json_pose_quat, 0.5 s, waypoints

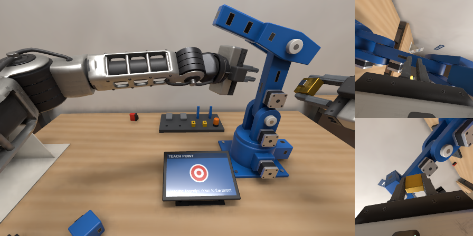R 559 -187 308, 84 53 -13, -40 44 -80, 40. L 607 -62 321, 66 -72 -20, 14 -14 98, 13. Base. Head 15 30. Camera 128 23 435, 84 22 -50, 26 -97 0
{"right": {"position": [0.559, -0.187, 0.308], "rotation": [0.646, -0.513, 0.550, -0.126], "gripper": 0.040}, "left": {"position": [0.607, -0.062, 0.321], "rotation": [0.590, 0.721, 0.284, 0.226], "gripper": 0.013}, "base": [0.000, 0.000, 0.000], "head": [0.262, 0.524]}

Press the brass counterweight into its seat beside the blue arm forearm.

{"right": {"position": [0.645, -0.234, 0.346], "rotation": [0.686, -0.519, 0.454, -0.231], "gripper": 0.028}, "left": {"position": [0.612, -0.070, 0.320], "rotation": [0.602, 0.716, 0.273, 0.227]}}
